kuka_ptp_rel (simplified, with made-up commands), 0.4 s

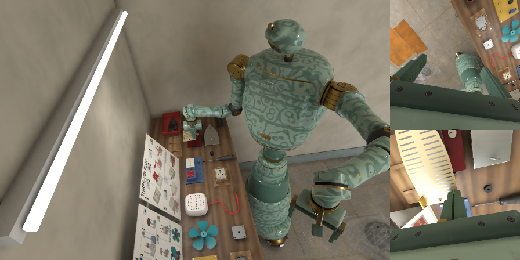R joints -8 5 35 115 66 -143 -19, 240 -434 973, -1 -1 -100, -71 71 0, 2. L joints 105 42 -95 62 139 -122 62, 548 364 1314, 0 0 -100, 0 -100 0, 110. Torso joints 536. Base. Camera 969 378 2037, -50 -54 -68, -66 74 -11

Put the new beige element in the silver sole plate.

R: PTP_REL {A1 -13.37, A2 -7.27, A3 -0.45, A4 11.51, A5 -4.18, A6 7.30, A7 -4.13}
R: GRIP(0.0)
L: PTP_REL {A1 -0.01, A2 -0.09, A3 0.00, A4 -0.11, A5 0.00, A6 -0.01, A7 -0.02}
